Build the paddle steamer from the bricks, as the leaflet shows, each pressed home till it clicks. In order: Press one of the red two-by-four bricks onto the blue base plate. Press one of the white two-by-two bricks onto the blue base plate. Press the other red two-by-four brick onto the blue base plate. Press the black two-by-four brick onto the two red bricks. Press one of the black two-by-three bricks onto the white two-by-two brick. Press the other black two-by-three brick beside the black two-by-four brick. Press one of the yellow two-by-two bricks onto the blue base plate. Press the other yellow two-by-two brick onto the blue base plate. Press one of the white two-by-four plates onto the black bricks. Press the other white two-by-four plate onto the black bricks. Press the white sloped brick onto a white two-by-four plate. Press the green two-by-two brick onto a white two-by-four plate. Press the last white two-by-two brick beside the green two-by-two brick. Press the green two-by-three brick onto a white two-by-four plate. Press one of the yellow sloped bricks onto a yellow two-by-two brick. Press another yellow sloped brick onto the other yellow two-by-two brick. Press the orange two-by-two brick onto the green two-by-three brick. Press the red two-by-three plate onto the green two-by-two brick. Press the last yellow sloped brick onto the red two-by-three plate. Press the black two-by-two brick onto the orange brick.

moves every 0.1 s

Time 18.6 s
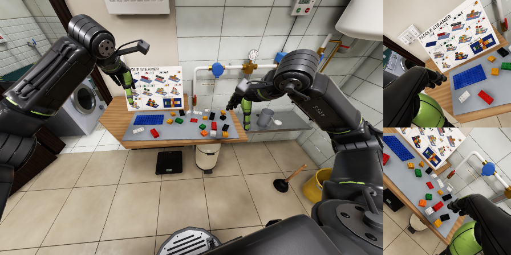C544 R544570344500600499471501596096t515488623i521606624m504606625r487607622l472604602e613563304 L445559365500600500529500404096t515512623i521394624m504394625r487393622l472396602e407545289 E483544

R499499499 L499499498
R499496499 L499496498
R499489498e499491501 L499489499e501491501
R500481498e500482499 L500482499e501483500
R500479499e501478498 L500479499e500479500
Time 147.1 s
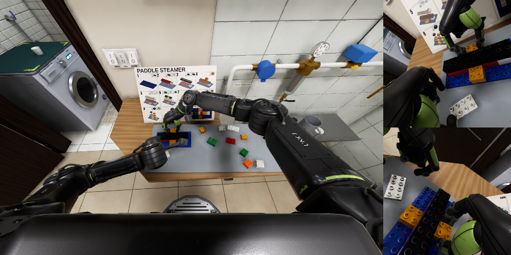C553 R477638351500599490400500496025t514526624i525566626m507567626r490543556l478542551e559570316 L467633317500600500543500410030t516484608i516422610m506456574r490459566l479461560e406603277 E500554

R501503498 L501505499t500498499i500501499m500501500r500501500l500500499
Rt504530489i498485496 L500506499t500494497i501507496m500500499r500500499l500500499
L500506499t501489497i502511496m500500497r500500497l500500498
L501506499t500501499i500500499m500500501r500500501l500500501
L501505500
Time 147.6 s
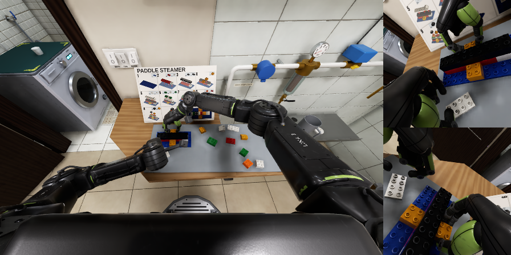C553 R477639351500599490400500496025t515526624i525566626m507566626r490543556l478542551e559570316 L467636317499600500543500410015t516474606i517432607m506456572r490460564l478461558e406604275 E500554

R501500499 L501504500t500507500i499493500r500500502
Rt503529490i497486496m498485494 L500504499
hold
Rt503528490 L501501499
Rm500486494
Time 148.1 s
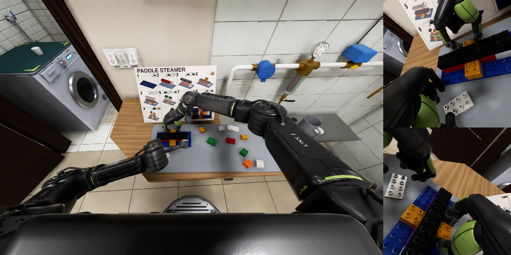C553 R477639351500599490400500496026t515526624i524567626m505566626r490543556l478542551e559570316 L467638317500600500543500410025t516481606i516425607m506457574r490460566l478461560e406604275 E500554

Ri498485495
Rt503529489m500485494
hold
R501501499t503531488i498484495m499484493 L501501499500499500500
R501504499t503532488 L501505499
R501506499t503533487i498483495m500483493 L501511499e499500499
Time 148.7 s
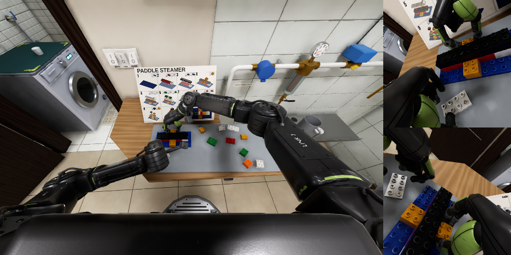C553 R477639351500599490400500496025t515526624i524566626m505566626r490543556l478542551e559571316 L467640317500600500544500410025t516481606i516425607m506457574r490460566l478461560e406605274 E500554

R501509499 L500516499
R501511499 L500516500
R501512499 L500512500
R501513499t503533488i496483494 L500508500
R502513499 L500505500
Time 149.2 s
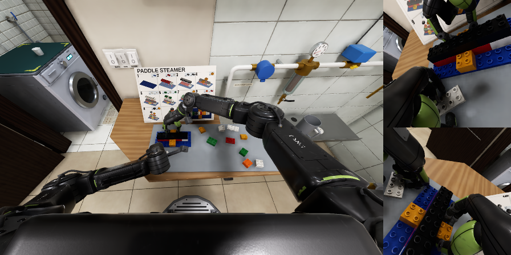C553 R477640352499600490400499496025t515525624i524565625m507565625r490543556l478542551e557572317 L467647318500600500544500410025t516481606i516425607m506457574r490460566l478461560e405605273 E500554

R502510499t503534487i497483494m498484493 L500503501
R502506499
R502504499
hold
Li500499501
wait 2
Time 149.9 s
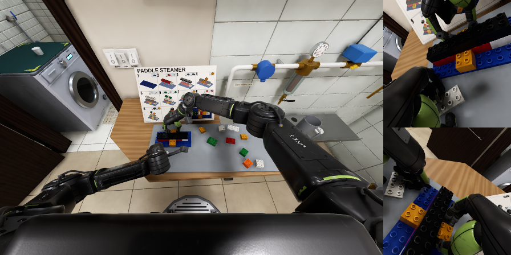C553 R477640351500599490400499496025t515525624i524565625m506565624r490543556l478542551e558572316 L467647318500600500544500410025t516481606i516426607m506457574r490460566l478461560e405605273 E500554

R502503499t502518495i498491497m500492497 Lt501489500i501511501
R502501499t500501500i500499500m500499500
R502500499t500498500i500502500m500502500 L501502499t501490500i501511500
R502498499t500496500i500504500m500504500 L501503498500500500500t500499500i500502499
R502490499t500493500i500509500m500509500r500499502l500499501 Lt500496497i501509496m500500497r500500498l501500498
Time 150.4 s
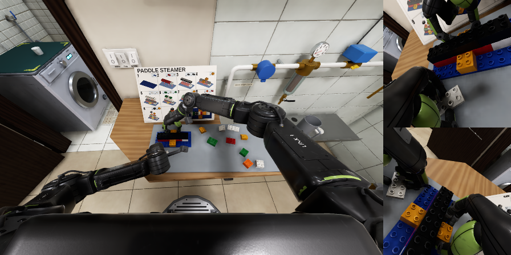C553 R477640351500599490400500496032t515521624i524569625m506569625r490543556l478542551e559571316 L467647318500600501545501411015t517474607i517432608m506457574r490460566l478461560e406605272 E500554

R503481500500501500500t500495500i500509500m500509500r500497503l500499504e506486504 Lt501489495i503515492r500500497
R509473500500503500500t500498500i500505500m500505500r500499505l500499503 Lt501486494i503517491m500500497r500500497l501500497
R519471500500507500500t500501500r500499503l501499505 Lt502483494i504520491m500500497r500500497l501500497
R531479502501514500500r500500502 L502497497m500500497r500500497
R539490503501521500500r500500502l500500503 L502491497m500500497r500500497l500500498
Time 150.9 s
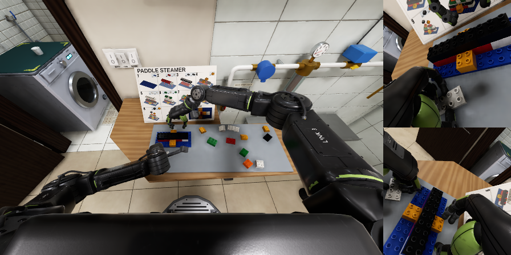C553 R487628352499600491401500512042t515518624i524575626m506575625r490541561l479540557e571563317 L467647317500600500545500410015t517475607i522434608m506456569r490460561l479461555e406605272 E500554

R542496503501524500500r500500502l500500502e546480492 L502485500500501501500t502482492m500500497r500500497l500500498
R540498502501525500500r500500502e540477491 L502480502500503501500
R538498502501526500500r500500502e534478490 L505474506500507500500m500500497r500499497l500499498
R538499502501527500500r500500502l501500501e530481489 L508470512500511500500
R537499502501527499500r500500502e527486488 L512472520500515500500t503482491m500500497l500499498
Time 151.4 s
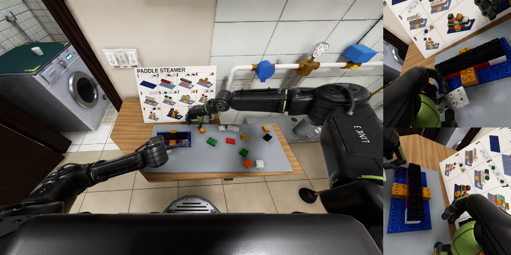C553 R508628354496600495418500557042t515518624i524575626m506575625r490541564l479540559e592552312 L470635322499600500533500406015t517475607i522434608m506456565r490459557l479460552e405602277 E500554

R536500502501527499500l501499501e525495487 L517477527500517500500
R536499503501528499500r500499501 L520483533500516500500m500499498r499499499l500499499
R537500502501528499500 L520489534500516500500
R536498503501528499500 L520495533500514500500e508489519
R536499502501528499500 L517501528500511500500t504482491r500498499e508492515
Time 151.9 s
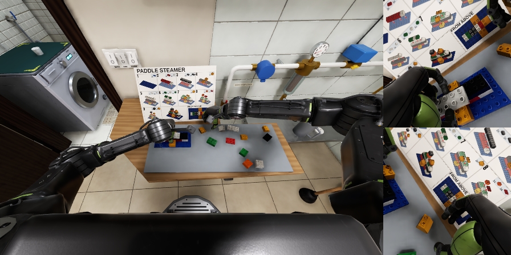C553 R528628356496600498456500590042t515518624i524575626m506575625r490540566l479539560e605553304 L480629339499600500505500400015t517475607i522434609m506455563r490459556l478459551e409596289 E500554

R536499503501527499500 L510507517500507499500
R536499503500527499500 L503511505
R537499502500527498500e510502491 L500508499
R537499502500526498500e509500492
R539499503500525499500e507499493
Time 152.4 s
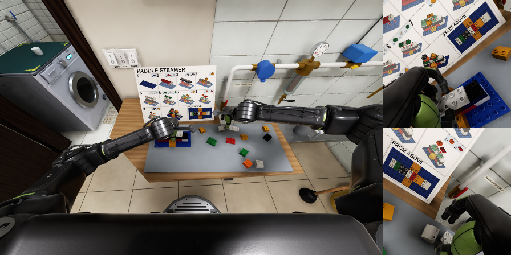C553 R548628358498600500505500600042t515518624i524575626m506575625r490540566l479539560e612555298 L482632342500600500500500400015t517475607i522434609m506455563r490457556l478459551e411596290 E500554

R539499503500524499500
R538503503500519498500 Lt505482491l500499500
R533507502499514499500
R519511501500508499500
R506512500
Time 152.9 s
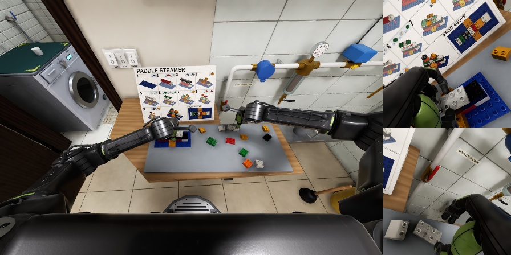C553 R564632359500600500532500595042t515518624i524575626m506575625r490540566l479539560e616557293 L482632342500600500501500400015t518475607i522434609m506455563r490457556l478458551e410596290 E500554

R499508500
R498503499
R499499499
hold
Lt506482491
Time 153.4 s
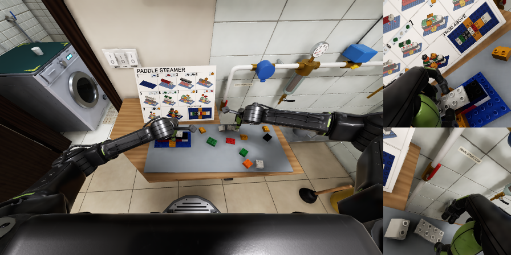C553 R564634359500600501531499595042t515518624i524575626m506575625r490540566l479539560e615558293 L482632342500600500501500400015t518475607i522434609m506455563r490457556l478458551e410596290 E500554

hold
R498499499 L499499500
R497498499 L498499500
hold
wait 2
Ri499501500m500499500
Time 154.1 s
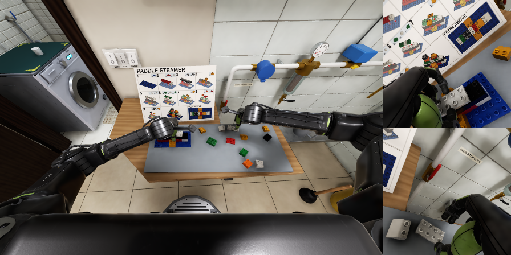C553 R563633359500600501531499595042t515518624i524575626m506575625r490540566l479539560e615558294 L481632342500600500501500400015t520475607i522434609m506455563r490457556l478458551e410596290 E500554

Rt500493501i498509501m500490496
Rt500482501i496520501m499476480
Rt500476500i494522500m500470460
Rt500477498i494518498m501480460
Ri495511497 Lt505481490
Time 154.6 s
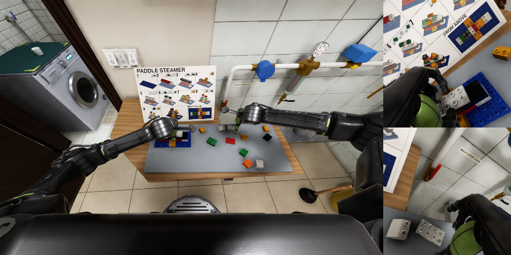C553 R563633359500600501531499595066t515492624i517601625m506543583r490540566l479539560e615558294 L481632342500600500501500400015t520475607i522434609m506455563r490457556l478458551e410596290 E500554

Rt500493498m500498491
Rm500500495
Rm500501496
Rt500515501i500489501 L498499499501499500500
R500498499t500516500 L496500499501497500500
